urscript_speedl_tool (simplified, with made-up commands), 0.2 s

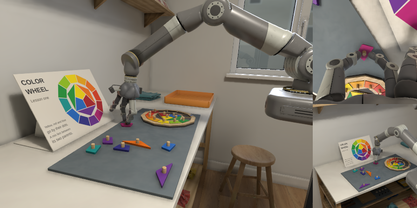R -134 292 936, -10 100 -1, -55 -4 83, 19, tips 0 -23 176, 30 121 160, 0 20 178, -30 124 157. Camera 341, 1 23 97, 100 -4 0

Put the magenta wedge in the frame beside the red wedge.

speedl(in_tool([-0.001, 0.002, 0.018, 0.00, 0.00, 0.00]), a=5)
rq_move(241)
set_thumb([0.000, 0.014, 0.000])
set_index([0.000, 0.000, 0.000])
set_middle([0.000, -0.016, 0.000])
set_ring([0.000, 0.000, 0.000])
